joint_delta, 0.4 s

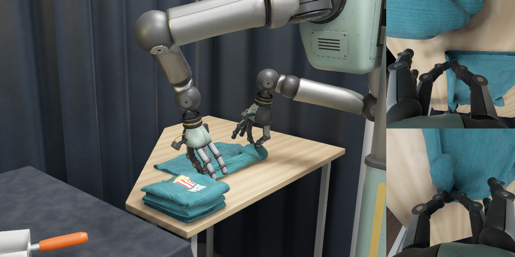R joints -9 6 -21 116 -13 -96 38, 411 -112 817, 17 0 -98, 98 -6 17, 0, tips 0 -11 145, 23 77 145, 0 6 147, -23 77 145. L joints 74 45 -111 104 -55 -8 -41, 411 182 804, -9 -19 -98, 99 -12 -7, 0, tips 0 10 145, 23 -78 146, 0 -7 149, -23 -77 145. Torso joints 815. Base. Camera -479 1261 1353, 62 -73 -29, -76 -65 1

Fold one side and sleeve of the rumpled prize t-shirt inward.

R542465535442481509430500t500527484i500500500m500459469r500500500 L500480505451499523479500t500487494i500501500m500524487r500500500 B500500500
